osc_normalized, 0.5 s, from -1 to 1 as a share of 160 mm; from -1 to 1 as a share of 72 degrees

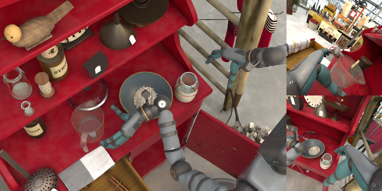R 403 -134 270, 7 35 -94, 99 -14 2, 96, tips 15 -12 123, 21 106 124, 4 107 126, -12 107 122, -28 105 102. L 589 254 118, 78 51 -37, 54 -84 -3, 96, tips 15 29 113, 21 -122 114, 4 -123 115, -13 -123 111, -29 -119 90. Camera 156 559 1446, 29 -33 -90, -71 -70 3

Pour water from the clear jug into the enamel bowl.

[-0.107, 0.042, 0.192, -0.089, 0.005, 0.032, -1.00, 0.000, 0.000, 0.000, 0.000, 0.000, 0.000, 0.000, 0.000, 0.000, 0.000, 0.000, 0.000, 0.000, 0.000, 0.000, 0.014, -0.021, -0.012, -0.008, -0.010, 0.020, -1.00, 0.000, 0.000, 0.000, 0.000, 0.000, 0.000, 0.000, 0.000, 0.000, 0.000, 0.000, 0.000, 0.000, 0.000, 0.000]
